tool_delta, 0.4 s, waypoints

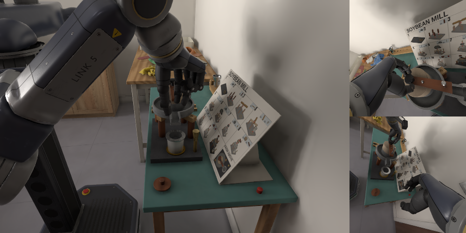R -1 201 394, 0 100 1, 49 0 87, 38, tips 15 20 125, 24 73 126, 6 73 125, -10 40 66, -21 39 59. L -9 298 796, 0 100 0, -75 0 -66, 30, tips 15 -24 124, 24 -69 125, 7 -69 126, -10 -40 66, -21 -39 60. Base. Camera 1301, 0 51 86, 100 1 0

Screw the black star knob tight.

R500500500500500500501t500499500r500500500l499500499 L499499501499500546478t504460483i497522493m499520491r500500496l501499496 B500500500
